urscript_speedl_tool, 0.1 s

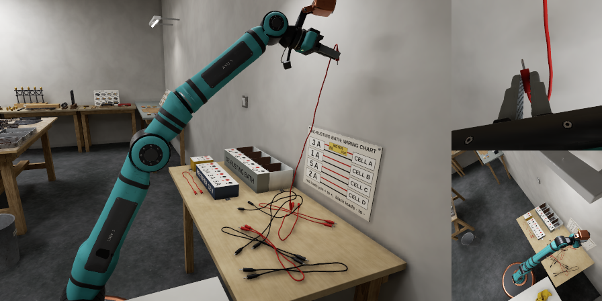R 358 -51 952, 94 34 1, -4 8 100, 11. Camera 619, 0 28 96, 100 -1 0

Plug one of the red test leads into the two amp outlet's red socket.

speedl(in_tool([-0.016, -0.003, -0.002, -0.05, -0.08, 0.05]), a=5)
rq_move(255)
